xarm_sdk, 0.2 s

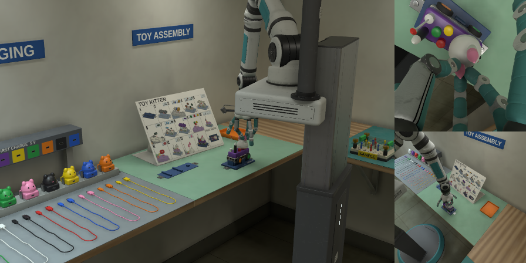R 336 -301 123, 0 0 -100, -54 -84 0, 9, tips 0 -12 146, 92 -30 144, 8 10 147, -8 11 146, -91 -29 144. Base. Camera -467 1634 811, 45 -84 -30, -88 -48 0
arm.set_servo_cartesian([335.9, -300.8, 123.0, -179.9, -0.1, -32.9])
arm.set_gripper_position(50)
arm.move_thumb(0.0, -12.2, 146.2)
arm.move_index(91.6, -29.7, 144.2)
arm.move_middle(7.9, 10.0, 147.1)
arm.move_ring(-7.7, 10.7, 146.1)
arm.move_little(-91.2, -29.5, 144.2)
base.move(0.0, 0.0, 0.0)

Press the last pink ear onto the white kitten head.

arm.set_servo_cartesian([335.3, -300.8, 118.3, -179.9, -0.1, -32.9])
arm.set_gripper_position(0)
arm.move_thumb(0.0, 10.3, 130.6)
arm.move_index(90.5, -29.7, 144.2)
arm.move_middle(-5.0, -7.8, 133.2)
arm.move_ring(4.0, -6.3, 133.3)
arm.move_little(-90.3, -29.5, 144.3)
base.move(-0.1, 0.0, 0.0)
